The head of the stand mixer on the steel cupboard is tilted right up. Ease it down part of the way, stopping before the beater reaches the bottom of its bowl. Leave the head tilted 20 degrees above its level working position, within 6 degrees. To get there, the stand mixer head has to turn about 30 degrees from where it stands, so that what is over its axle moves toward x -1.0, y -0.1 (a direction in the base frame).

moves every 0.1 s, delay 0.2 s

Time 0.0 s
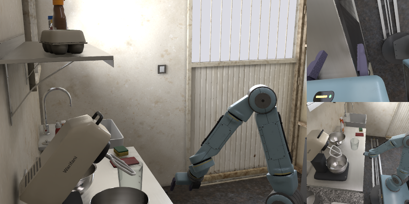C513 R536674590481585550597510520072e599568560

hold
R500498500
R500491500e500491500
R500483500e499482501
R500477500e501478500
R500475500e504478497
R500476500e503479498
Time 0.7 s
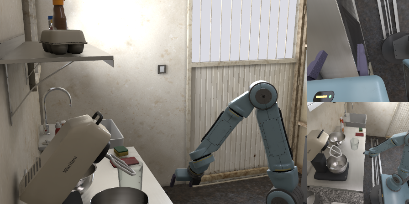C513 R536669590481585550597510520072e599564560

R500479500e501479500
R500480501e500480500
R500480500e500480500
R500483500e498481501
R500489500e494483504
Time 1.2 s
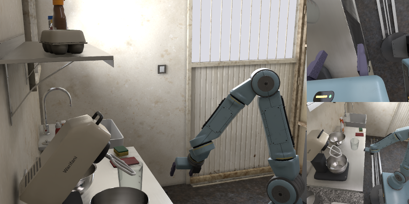C513 R536656590481585550597510520072e600553560

hold
hold
hold
hold
hold
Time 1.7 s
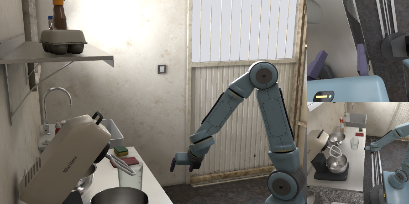C513 R536652590481585550597510520072e598546561

R498491496498499502500
R496481491496497503500
R493472485494496504500
R489467481492496505500
R485463477492496505500
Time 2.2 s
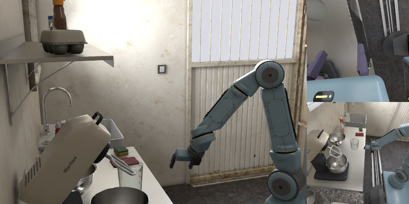C513 R535647587477586545596514522072e603545558

R482461473492496505500
R480461471492496505500
R479462470493496505500
R478463469493496504500
R477464470493496504500
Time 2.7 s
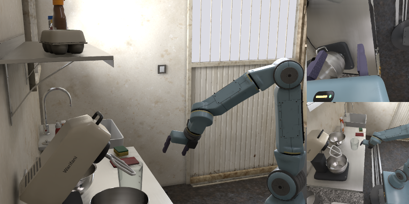C513 R526626573465589530593527527072e615543548

R476465471493496504500
R475465470493496505500
R474466469494496505500
R473467469494497504494
R472468469493497504500
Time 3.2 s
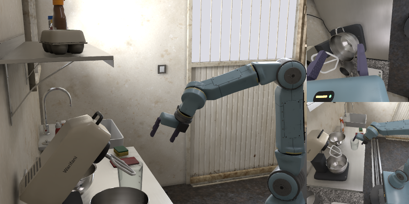C513 R513606556456589516588538530072e616543546

R470468470493496504488
R470469470494496505500
R468470469494496505491
R467471470493496505500
R466472471493496505494e465509511
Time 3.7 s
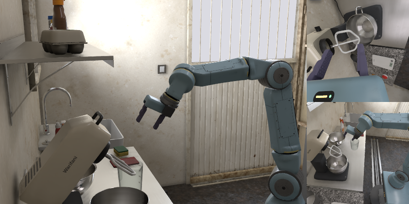C513 R498588538449586502582548530057e606544551

R464474471493496505500
R462476473492496505500
R464480475492496505500
R467484480493496505500
R473488485495497505500
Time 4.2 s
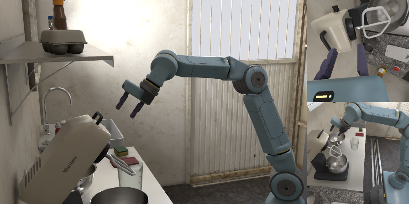C513 R478573522442580486575559528046e586550555

R478492489496498504500
R488496494
R496499499499499501500
hold
R500500501500500500500
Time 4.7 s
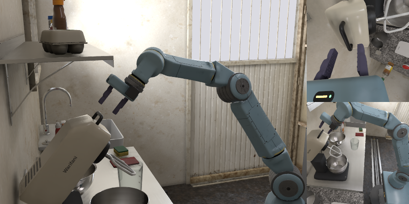C513 R467569516439576477571565527046e572557553

hold
hold
R494503498500500500497
R487506496500500499495
R483509494
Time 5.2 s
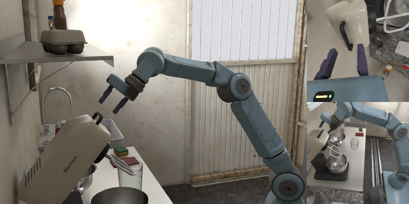C513 R467568516438575477570566527046e572557553

R483508494501500499495
R485505495501500499500
R487505495501500498491
R492503497
R495501498
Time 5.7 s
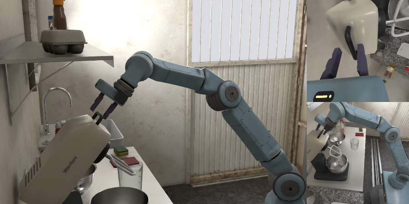C513 R458572513440577478572564527034e562563549

R498500499
hold
R499501500500499500472
hold
hold
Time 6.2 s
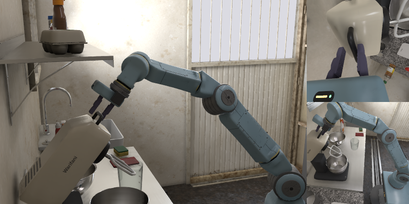C513 R457573512441578478572563528026e558566547

R500500500
hold
R500500500500500500500
hold
hold
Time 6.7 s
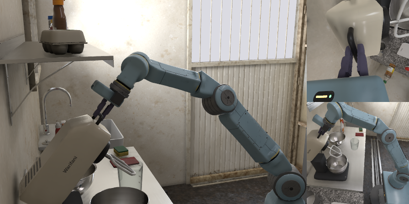C513 R457573512441578477573563528011e558566547

R503502501
R506504503
R511507504500499501500
R514510506
R518514507500500502500
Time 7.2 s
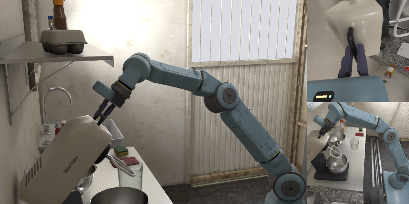C513 R458574513441577477572564527011e560565549

R520516508500500502500
R520518509500499502500
R519518508
R519519508501500501500
R518519508500500502500
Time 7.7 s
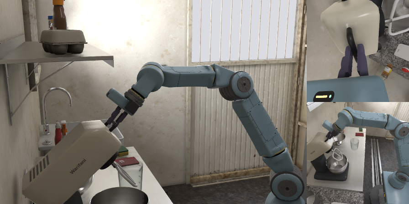C513 R468581516438574475569567526011e574556556

R517520508500500502500
R516521508500500502500
R515521508
R515522508501500501500
R512520507500500502500
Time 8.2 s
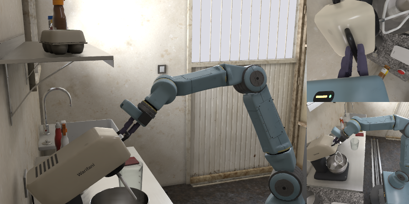C513 R477591520435571474567570525011e586550559

R510517506
R507513505501500501500
R505509504
R502505504
hold
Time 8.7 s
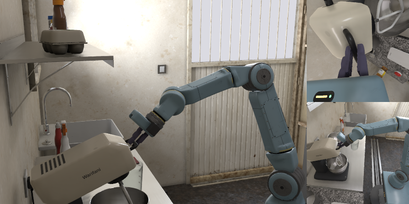C513 R482600522433569474565572525011e593548559

hold
R500501503500500500510
R500501503500500500509
hold
R500499499
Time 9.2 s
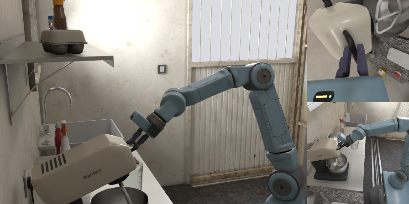C513 R483601523433569474565572524019e593548560

R501499500501500500500
R504498501501500498500
R509495503502500496521
R517489507502500494500
R525483509503500492540
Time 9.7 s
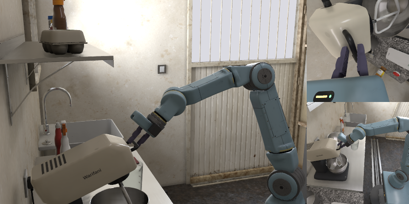C513 R484600523434571475566570525020e594548559

R531477511503500491536
R533473512503500491525
R532473512503500492500
R528476509502500494500
R521482507501500495500
